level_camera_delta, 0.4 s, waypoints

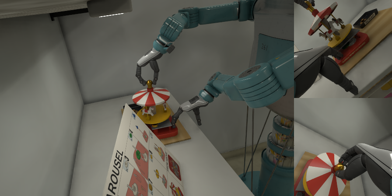R -30 298 760, -1 100 0, -98 -1 20, 25, tips 13 25 125, 23 66 125, 6 65 125. L 111 502 730, -16 99 -3, 97 17 15, 96, tips 15 12 123, 24 -106 124, 7 -106 125. Base. Camera 1338, -6 44 90, 99 13 0

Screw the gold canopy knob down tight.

R501501500500401499507t500497499i500503500m500504500 L501503500500500498499t500499500i500500500m499504502 B500500500
